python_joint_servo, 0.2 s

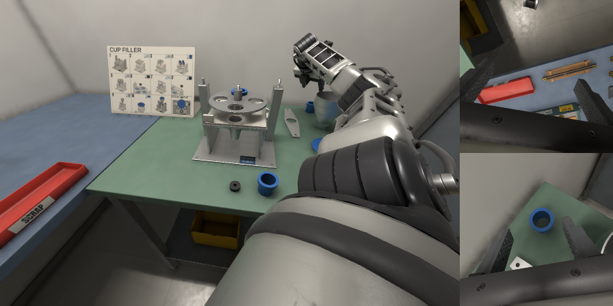R joints 133 90 -115 55 -140 84 62, 248 -844 131, -15 -68 -72, -98 21 0, 67. L joints -14 143 63 94 -32 111 -127, 287 184 357, 0 0 -100, 0 100 0, 110. Torso joints 307. Base. Head -51 40. Camera 93 -67 340, 48 -60 -64, -78 -62 0
right.servo_j([2.323, 1.578, -2.014, 0.958, -2.444, 1.473, 1.089])
right.gripper.move(0.067)
left.servo_j([-0.251, 2.491, 1.093, 1.641, -0.551, 1.930, -2.216])
left.gripper.move(0.110)
torso.move(0.307)
base.move(0.000, 0.000, 0.000)
head.move(-0.897, 0.697)

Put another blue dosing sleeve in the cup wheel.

right.servo_j([2.146, 1.459, -2.112, 0.700, -2.314, 1.314, 1.218])
left.servo_j([-0.251, 2.491, 1.093, 1.640, -0.551, 1.931, -2.217])
